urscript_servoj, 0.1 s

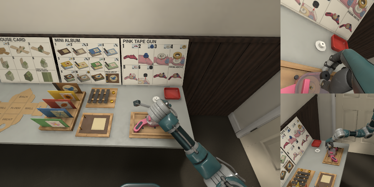R joints 14 22 -37 113 -6 -92 59, 481 -99 54, -1 -1 -100, 93 -37 -1, 17, tips 16 31 124, 24 63 125, 6 64 125, -10 40 63, -21 40 57. Torso joints 750. Base. Head 0 52. Camera 127 -1 684, 62 0 -79, 0 -100 0
servoj([0.2365, 0.3755, -0.6402, 1.9693, -0.1124, -1.6076, 1.0325])
rq_move(209)
set_thumb([0.016, 0.031, 0.124])
set_index([0.024, 0.063, 0.125])
set_middle([0.006, 0.064, 0.125])
set_ring([-0.010, 0.040, 0.063])
set_little([-0.021, 0.040, 0.057])
set_torso([0.750])
set_base([0.000, 0.000, 0.0000])
set_head([0.0004, 0.9064])

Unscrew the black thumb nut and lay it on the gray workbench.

servoj([0.2584, 0.5847, -0.6497, 1.9996, 0.2588, -1.2827, 0.6473])
rq_move(250)
set_thumb([0.018, 0.055, 0.116])
set_index([0.022, 0.053, 0.122])
set_middle([0.006, 0.053, 0.121])
set_ring([-0.010, 0.040, 0.061])
set_little([-0.020, 0.040, 0.055])
set_base([0.000, 0.000, 0.0001])
